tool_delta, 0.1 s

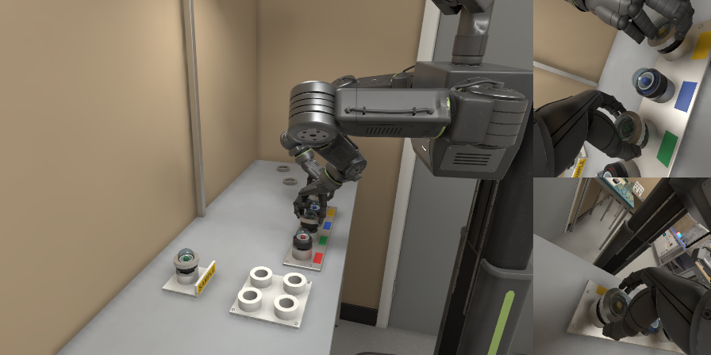R 175 477 1069, 0 100 0, 82 0 -57, 60, tips 13 3 104, 20 75 105, 5 75 105, -8 34 56, -18 33 50. L 126 475 905, -12 96 -24, 76 -6 -64, 53, tips 13 -5 105, 20 -70 105, 5 -70 106, -8 -34 54, -18 -33 49. Base. Camera 547, 0 37 93, 100 -1 0

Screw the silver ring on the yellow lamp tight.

R500500500500500500501t500500500i500500500m500500500r500500499l500500500 L498501500502506500484t501484499i499507499m500507499r500500497l501500498 B500500500
